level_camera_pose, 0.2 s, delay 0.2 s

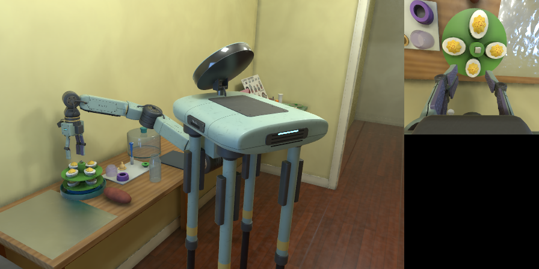R -560 591 1403, -1 100 -6, -43 -6 -90, 58. Base. Camera 755, 1 33 94, 100 -3 0
R360648601499600494457494410058 B500500500

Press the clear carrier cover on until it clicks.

R372636617510599495502495400068
